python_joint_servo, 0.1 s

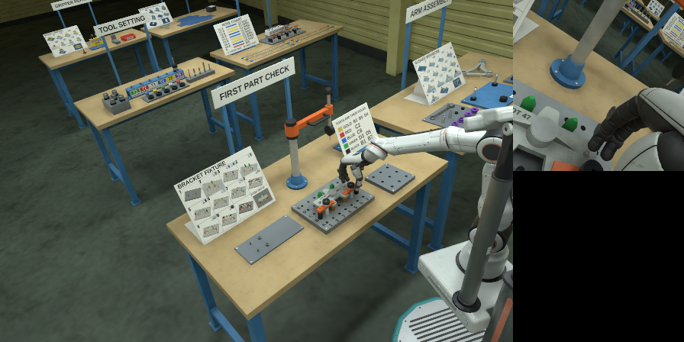R joints -34 1 113 -35 36 30, 556 298 108, 3 1 -100, 97 22 4, 56, tips 21 28 176, 34 105 178, 9 105 178, -14 57 93, -30 55 84. Torso joints 406. Base. Camera -709 918 1211, 81 -13 -57, -25 -96 -14
arm.servo_j([-0.592, 0.019, 1.979, -0.609, 0.622, 0.528])
arm.gripper.move(0.056)
arm.move_thumb(0.021, 0.028, 0.176)
arm.move_index(0.034, 0.105, 0.178)
arm.move_middle(0.009, 0.105, 0.178)
arm.move_ring(-0.014, 0.057, 0.093)
arm.move_little(-0.030, 0.055, 0.084)
torso.move(0.406)
base.move(0.000, 0.000, 0.000)

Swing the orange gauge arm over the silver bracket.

arm.servo_j([-0.592, -0.005, 1.935, -0.584, 0.695, 0.457])
arm.move_thumb(0.020, 0.027, 0.176)
arm.move_ring(-0.014, 0.057, 0.094)
